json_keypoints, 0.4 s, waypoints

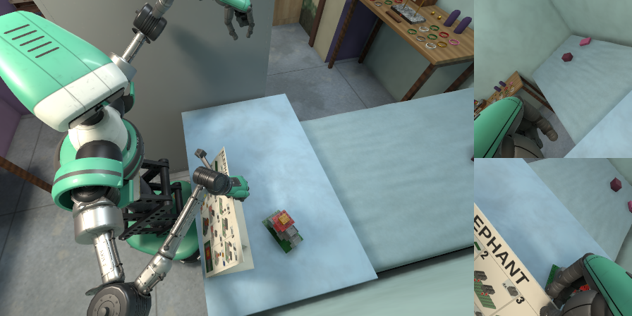R 415 -251 980, -21 -4 -98, 95 22 -21, 0, tips 17 40 124, 23 54 126, 6 50 125, -10 43 56, -22 41 51. L 560 146 1301, 12 0 -99, -97 21 -11, 14, tips 15 -27 124, 15 -67 125, 7 -43 74, -10 -40 66, -21 -39 60. Base. Camera 379 -549 1697, 11 52 -85, 97 -25 -3
{"right": {"points": [439.6, -246.6, 1097.6, 405.4, -253.2, 982.3, 424.5, -248.9, 978.1], "thumb": [16.9, 39.7, 124.0], "index": [22.9, 54.1, 125.6], "middle": [6.3, 50.1, 124.8], "ring": [-10.1, 42.9, 55.9], "little": [-21.8, 41.5, 51.0]}, "left": {"points": [546.4, 146.3, 1420.6, 543.9, 149.3, 1299.5, 576.7, 142.2, 1303.4], "thumb": [15.0, -26.6, 124.3], "index": [15.1, -67.1, 125.1], "middle": [6.5, -43.5, 73.7], "ring": [-9.7, -40.3, 66.1], "little": [-21.0, -38.9, 59.6]}, "base": [0.0, 0.0, 0.000]}

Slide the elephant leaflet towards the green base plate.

{"right": {"points": [439.3, -253.0, 1097.3, 405.1, -260.0, 982.1, 424.2, -255.6, 977.9], "thumb": [13.7, 55.7, 117.4], "index": [21.0, 42.5, 120.6], "middle": [5.6, 44.7, 121.8], "ring": [-10.4, 42.4, 56.0], "little": [-21.3, 41.0, 51.5]}, "left": {"points": [546.5, 146.4, 1420.6, 544.1, 149.4, 1299.5, 576.7, 142.4, 1303.3], "thumb": [15.1, -26.5, 124.3], "index": [15.0, -67.3, 125.1], "middle": [6.5, -43.6, 73.9], "ring": [-9.8, -40.6, 65.4], "little": [-21.2, -39.3, 59.2]}, "base": [0.0, -0.1, 0.000]}
